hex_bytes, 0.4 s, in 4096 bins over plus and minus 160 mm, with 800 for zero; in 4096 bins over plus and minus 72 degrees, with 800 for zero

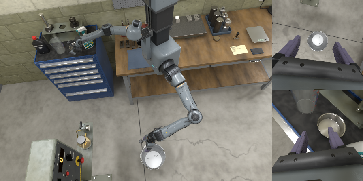R -787 1444 1317, -57 62 54, 49 -28 83, 58. L -70 1643 377, -36 92 -12, -13 8 99, 94. Base. Camera 2495, -8 87 48, 100 9 0

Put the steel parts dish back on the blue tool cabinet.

84D7C56658078077FF06C800800800800800800000800800800
